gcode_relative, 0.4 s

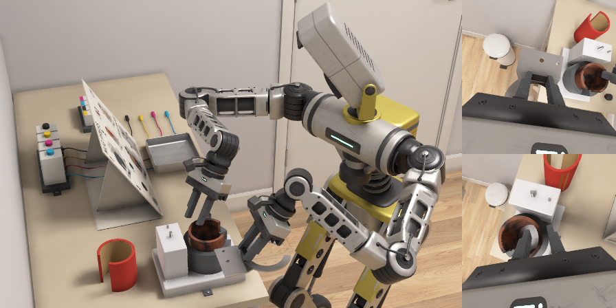R 498 -158 149, 53 3 -84, 6 -100 0, 32. L 533 71 206, 51 -25 -82, -44 -90 0, 29. Base. Camera 1419 961 1355, -56 -60 -57, -73 68 1

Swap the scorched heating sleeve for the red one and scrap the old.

T1 G91 G1 X4.2 Y0.2 Z-23.9
T2 G91 G1 X0.0 Y0.0 Z0.0 A0.0 B0.0 C0.0 S0.0
